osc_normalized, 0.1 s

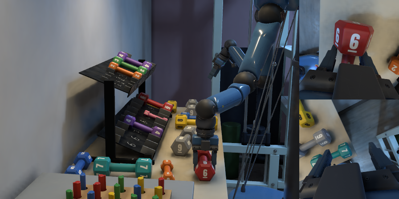R 369 -402 214, 47 -10 -88, -20 -98 0, 94. L 326 717 28, -1 7 -100, 99 12 0, 57. Base. Camera 230 2139 587, 21 -96 -21, -98 -21 0

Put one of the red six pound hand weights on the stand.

[0.000, 0.000, 0.000, 0.000, 0.000, 0.000, -1.00, 0.000, 0.000, 0.000, 0.000, 0.000, 0.000, -0.20, 0.000, 0.000, 0.000]
